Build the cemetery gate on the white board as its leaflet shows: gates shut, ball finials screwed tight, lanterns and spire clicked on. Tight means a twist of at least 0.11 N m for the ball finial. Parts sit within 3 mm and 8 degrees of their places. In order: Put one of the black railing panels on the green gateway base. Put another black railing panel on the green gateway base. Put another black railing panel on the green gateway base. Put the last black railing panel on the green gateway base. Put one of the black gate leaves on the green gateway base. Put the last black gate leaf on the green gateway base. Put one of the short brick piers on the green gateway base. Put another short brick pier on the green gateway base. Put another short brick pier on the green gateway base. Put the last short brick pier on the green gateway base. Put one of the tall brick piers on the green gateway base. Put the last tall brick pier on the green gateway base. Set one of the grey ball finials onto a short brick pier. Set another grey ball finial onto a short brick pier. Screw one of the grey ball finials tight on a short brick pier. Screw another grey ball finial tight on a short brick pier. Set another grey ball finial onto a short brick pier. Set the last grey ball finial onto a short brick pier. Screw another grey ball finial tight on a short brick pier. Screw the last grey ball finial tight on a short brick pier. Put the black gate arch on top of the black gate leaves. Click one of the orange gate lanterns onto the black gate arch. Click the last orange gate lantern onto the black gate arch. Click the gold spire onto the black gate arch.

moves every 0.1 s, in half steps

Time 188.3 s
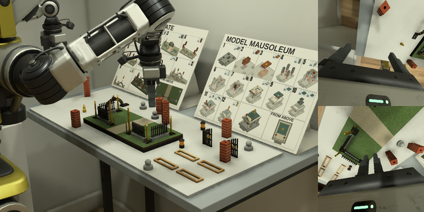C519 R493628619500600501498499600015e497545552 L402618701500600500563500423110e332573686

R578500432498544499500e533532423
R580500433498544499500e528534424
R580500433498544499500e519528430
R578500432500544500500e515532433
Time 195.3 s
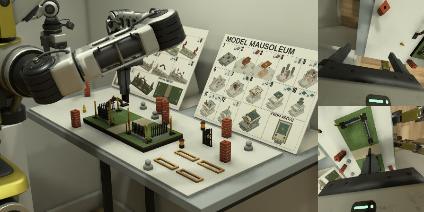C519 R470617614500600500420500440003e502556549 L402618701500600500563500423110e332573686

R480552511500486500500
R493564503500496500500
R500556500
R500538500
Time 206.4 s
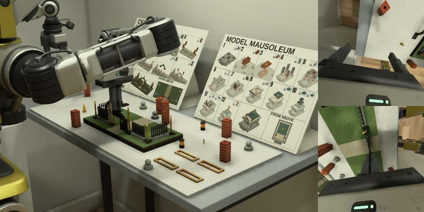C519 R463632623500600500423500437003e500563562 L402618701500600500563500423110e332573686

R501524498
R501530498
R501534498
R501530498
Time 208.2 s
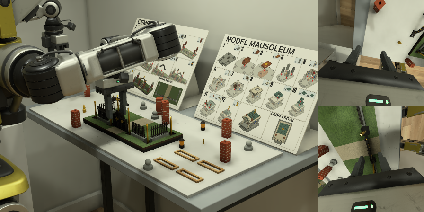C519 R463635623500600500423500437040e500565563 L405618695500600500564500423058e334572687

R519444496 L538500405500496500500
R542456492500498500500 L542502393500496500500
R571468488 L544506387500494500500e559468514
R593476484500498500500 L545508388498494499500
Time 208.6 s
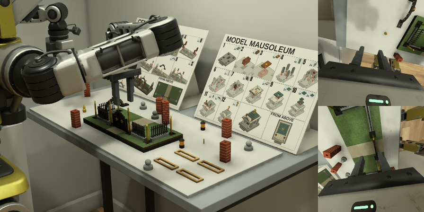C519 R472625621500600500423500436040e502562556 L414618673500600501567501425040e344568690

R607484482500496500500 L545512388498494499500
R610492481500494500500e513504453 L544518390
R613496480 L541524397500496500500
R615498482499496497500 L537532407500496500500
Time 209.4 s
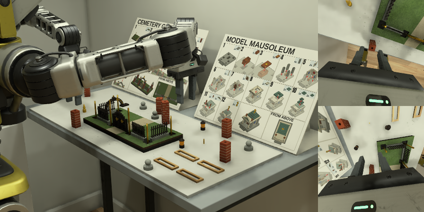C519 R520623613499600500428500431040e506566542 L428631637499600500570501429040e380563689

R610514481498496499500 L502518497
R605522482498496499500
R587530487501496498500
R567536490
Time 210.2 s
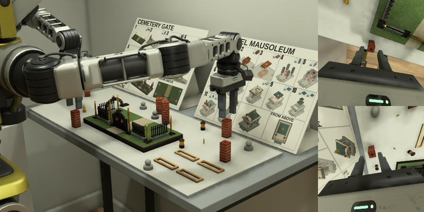C519 R547633608500600500430500429040e506574549 L428633637500600500570500429040e381563689

hold
hold
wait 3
R498506499500496500500 L500508500499498502500
R495514497500494500500 L501518498499496502500
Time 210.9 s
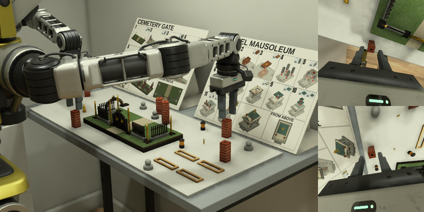C519 R547634608500600500431500428040e506574549 L428634637500600500571500429040e381564689

R498522496 L501522498
R499522497500498500500 L500520500
R500512500 L500512500
hold
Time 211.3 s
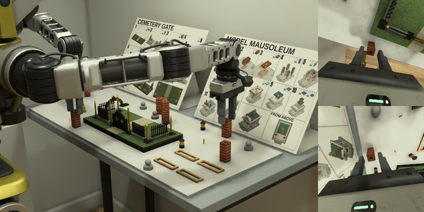C519 R547638608500600500432500427040e506576548 L428638637499600500572500430040e382566689

hold
hold
R500500500500500500460 L499500502501500498460
hold
L500500500
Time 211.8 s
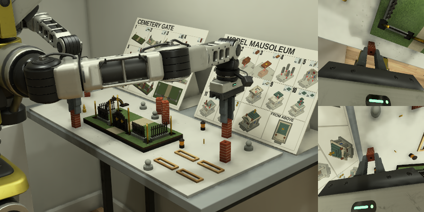C519 R547637608500600500432500426021e506576548 L428638637500600500572500430021e382566690

hold
hold
hold
R500488500 L500486500
R497474501 L502470501
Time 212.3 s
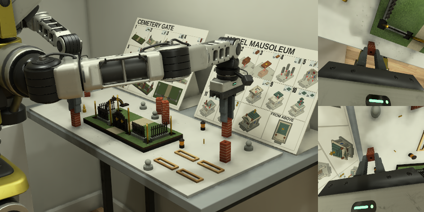C519 R547637608500600500432500427021e506576548 L428637637500600500572500430021e382565689

R493454500500496500500 L507444505
R487442501500490500500 L513424509500502500500
R477440501500484500500 L528422516499506502500
R468448500500476500500 L541434526499508502500
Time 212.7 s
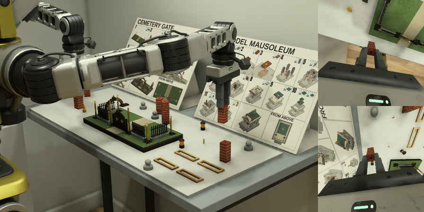C519 R543624608500600500439500421021e506570546 L432621639499600499570500428021e380559689

R462458498500466500500e501470481 L554456535502512501500
R455464498499458502500 L557476537502512501500
R450470499499450502500 L544496528500510500500
R447478500499442502500 L525506517
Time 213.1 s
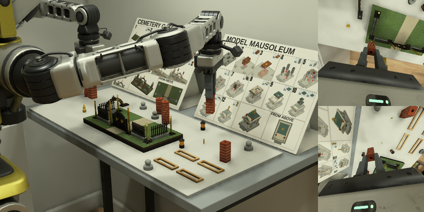C519 R533617608500600500469500405021e506565541 L443617646499600499564500423021e384558687

R445482499500438500500 L510506507
R442486499500436500500 L503504502
R442490499499434502500
R442492499499434502500 L500500500
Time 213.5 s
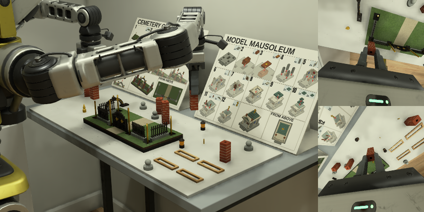C519 R521614607500600499518499402021e506564537 L443617647499600500564500423021e384559687

R442494499499436502500
R441496498500440500500
R443504498500448500500e499494494
R451510500499458502500 Le499492497
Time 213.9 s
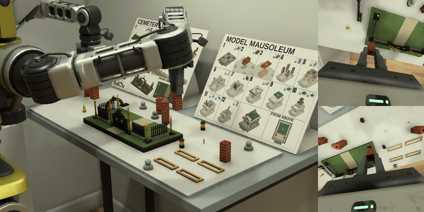C519 R509614607501600499557499418021e506563535 L443617647499600500564500423021e384559687

R467514502499474502500
R481518499501488503500
R493512500 L500500500
R498504499
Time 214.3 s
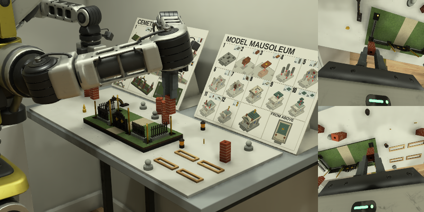C519 R505617607499600500564500423021e506564535 L443617646499600500564500423021e384558687

hold
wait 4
R500506500501500498500 L500506500501502498500
R501510498 L500510500
R501514498 L498514499
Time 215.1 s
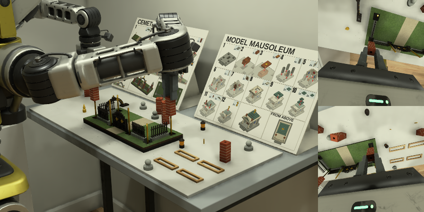C519 R505618607500600500563500423021e507565535 L443619647500600500563500423021e384558687

R502514501502500501500 L500514500
R500520500 L500520500
R500528500 L500528500498500499500
R500540500 L500538500
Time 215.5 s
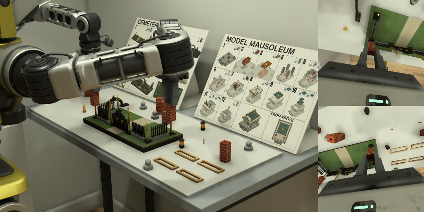C519 R505624607500600501563501423021e507567534 L443624647500600500563500423021e384561688

R500546500 L500546500
R500544500 L500546500
R500538500 L500538500
R500526500 L500526500
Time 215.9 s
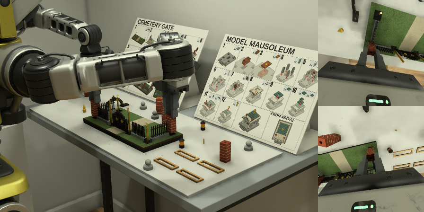C519 R505633607500600501563501423021e508571535 L443633647500600500563499423021e385565688

R500518500 L500516500
R500512500 L500512500
R502510501 L500510500
R502506501 L500506500
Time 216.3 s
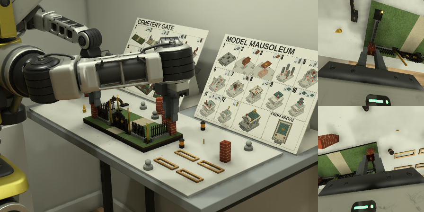C519 R505635607500600501564501423021e508573535 L443635646500600500563499423021e386567689

L500502500
hold
hold
R500502500501500498511 L500502500500500500511
hold
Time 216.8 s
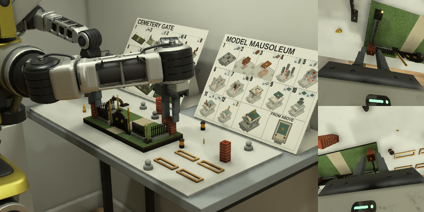C519 R505635607500600501564501423032e508573535 L443636646501600500563499423032e386567689

hold
hold
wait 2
R500488500500500500508 L502488501
R502476497 L504478501
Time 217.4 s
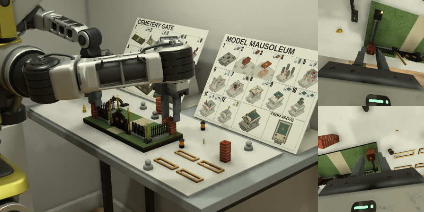C519 R505634607500600501564501423040e508573534 L443634647500600500563499423032e386567689

R510468490500506500500 L518470505500494500500e510480492
R518468481499516502500 L536470510502488501500
R531474465499530502500 L562474519502480501500
R542484453498540499500 L581482524500470500500
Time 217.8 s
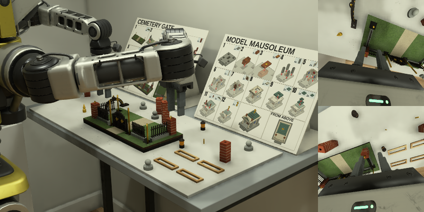C519 R510628601500600501550501414040e507570530 L453628650500600500572500430032e390563686

R547492450498550499500 L591490526500464500500
R546496447500556500500 L593496527500460500500
R545498448500558500500e493496457 L593500527501458498500e562502463
R544500450500558500500 L593502527501456498500
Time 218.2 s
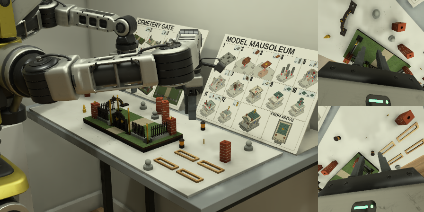C519 R519627591500600500517500401040e506570520 L471627655499600500587500451032e404564679

R543500452500558500500 L594504528501458498500
R544502450498560499500 L593510527501462498500
R544502450498560499500 L582516525501468498500
R544502450500558500500 L569524520501476498500
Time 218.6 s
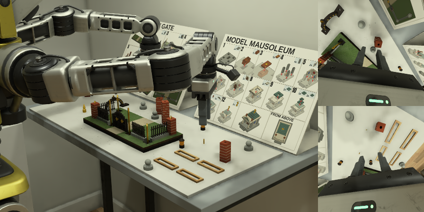C519 R529627579500600500467500406040e505571512 L492630661499600500598500480032e419569668

R546506447500556500500 L544526513501486498500
R546510447500554500500 L522524508
R543516452500546500500 L508514506503498499500
R537520460500534500500
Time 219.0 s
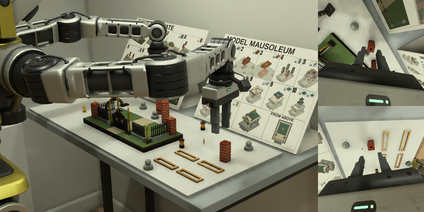C519 R539630569500600500435500424040e503573507 L496634662499600500599501484032e424574661

R524522473500520500500
R512520486500508500500e498496496
R503514495e500496500
R500504500500500500500
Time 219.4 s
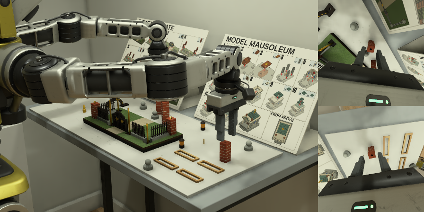C519 R541633566500600500430500428040e503573505 L496633662500600501599500484032e424574661

hold
hold
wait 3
R499508502 L500508500498498499508
R497516501498498499500 L500516500498496499500
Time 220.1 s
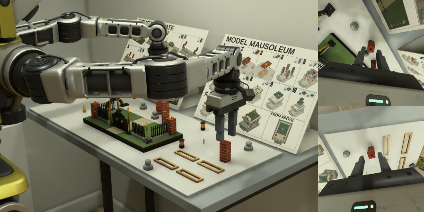C519 R541634566500600500430500428040e503574505 L496634662500600500599500485040e424574661

R497520501 L500520500
R500520500 L500518500
L500512500
R500504500
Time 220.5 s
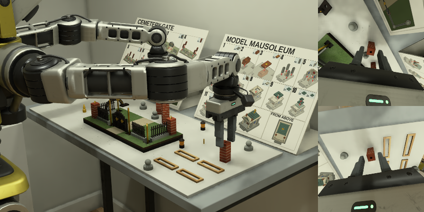C519 R541638566500600499431499428040e503575506 L496638662500600500599500486040e424576662

hold
hold
R500500500501500498460 L500500500498500499460
hold
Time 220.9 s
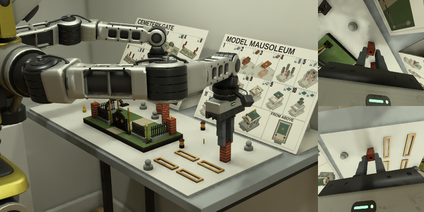C519 R541638566501600500431500428021e503575505 L496638663501600499599499486021e424576662

hold
hold
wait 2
R500486500 L500490500
R497470501 L498476499
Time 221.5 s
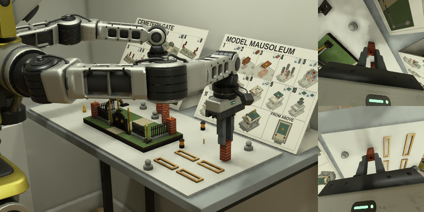C519 R541636566501600500431501428021e503574505 L496636662501600499599499486021e424576662

R489448505 L494452498500502500500e498468503
R479436510 L486438500502506501500e489458509
R463434518499502502500 L476434500502512501500e476458520
R446442529 L464442500499518502500e467464531
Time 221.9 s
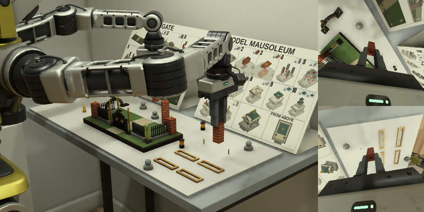C519 R536624568501600500430500428021e502571505 L493625662500600500598500481021e421568665

R428450538500504500500 L452452499499526502500e454464539
R413460542502506501500 L443462498499534502500
R401468549501508503500 L435470496500542500500
R394478556499508502500 L430478496500548500500
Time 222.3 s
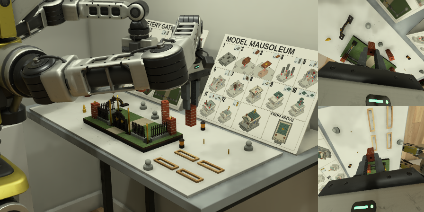C519 R516614579500600500427500432021e502567507 L479616661500600500589500454021e410561674

R388486557499508502500e509476540 L426486498499550502500
R391492553500508500500e508472549 L426492498499550502500
R401500549502506501500e508478549 L433498495499542502500
R418510541501504503500 L445504496499532502500
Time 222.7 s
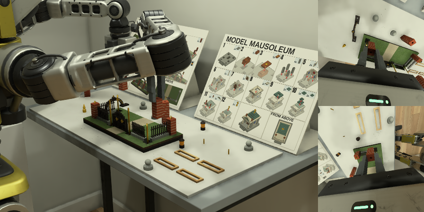C519 R495613589501600500424500435021e504562517 L466615661500600500570500429021e397560682

R447518527 L464512500499518502500
R474520514 L483516500499508502500
R489514505502502501500 L494512498
hold
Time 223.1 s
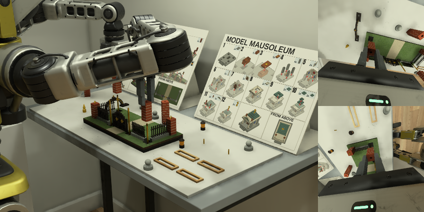C519 R488617592500600500423500436021e505562522 L461617660499600499564500423021e393561685

R500500500
hold
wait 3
R500506500499500497500 L499506502501500498500
R499512502499498497500 L498510503
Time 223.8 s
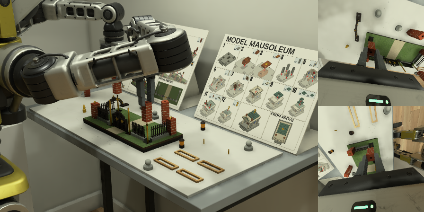C519 R488617592501600500423500436021e505562523 L461618661500600500564500423021e393562685

R499516502 L499514502501502498500
R500516500 L502514501
R500520500 L500520500
R500526500 L500526500
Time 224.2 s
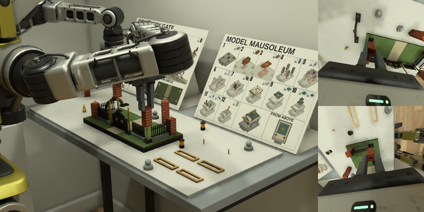C519 R488622593501600500423500436021e506564523 L461622661500600500563500422021e393563685

R500538500 L500538500
R500548500 L500546500e504512501
R501546498 L500546500e504514501
R500538500 L500538500
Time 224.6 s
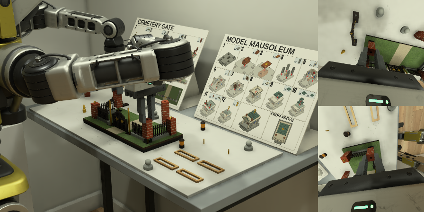C519 R488631592501600500423500436021e507568524 L461631661500600500563500423021e393566686

R500526500 L500528500
R500516500 L500516500
R500512500 L500512500
R500510500 L500510500
